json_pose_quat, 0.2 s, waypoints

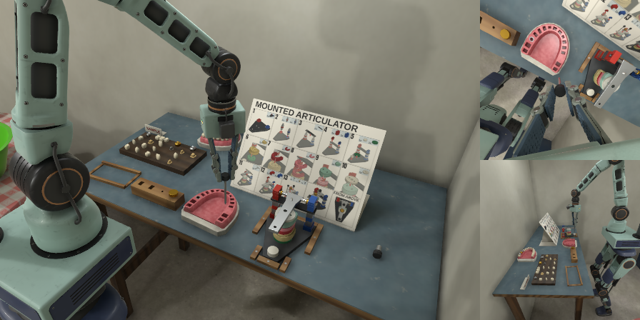R 357 -182 1054, 2 -1 -100, 70 -72 2, 21. Base. Camera -273 -560 1586, 73 39 -56, 47 -88 1
{"arm": {"position": [0.357, -0.182, 1.054], "rotation": [0.009, 0.927, 0.375, 0.005], "gripper": 0.021}, "base": [0.000, 0.000, 0.000]}

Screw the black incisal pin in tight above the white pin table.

{"arm": {"position": [0.350, -0.236, 1.059], "rotation": [0.014, 0.863, 0.504, 0.008], "gripper": 0.016}}
